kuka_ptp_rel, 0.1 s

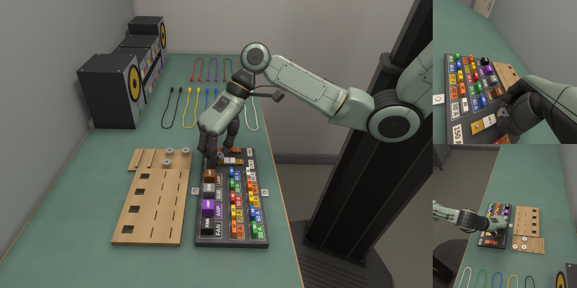R joints 90 9 100 32 -90 -56, 201 -476 62, 0 0 -100, 88 -47 0, 17, tips 20 38 149, 31 75 150, 8 74 149, -13 52 68. Torso joints 754. Base. Camera 692 -286 525, -72 -29 -63, -39 92 2

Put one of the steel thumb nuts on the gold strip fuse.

PTP_REL {A1 -0.04, A2 -0.05, A3 -0.36, A4 -0.01, A5 0.38, A6 -0.19}
GRIP(2.3)
